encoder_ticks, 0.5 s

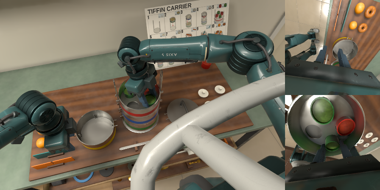R joints 99 9 -102 73 -71 99 25, 459 -39 189, -24 -20 -95, 62 -78 0, 44. L joints 123 56 -124 118 103 -76 -42, 397 247 195, 0 -1 -100, 99 -12 0, 36. Torso joints 452. Base. Camera 129 99 748, 52 -18 -83, -35 -94 -2
3175,2145,888,2882,1240,3176,2329,44,3443,2688,636,3392,3220,1182,1570,36,452,0,0,2048

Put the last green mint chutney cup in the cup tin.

3161,2144,881,2883,1230,3163,2329,36,3443,2688,636,3391,3220,1182,1570,36,452,0,0,2048
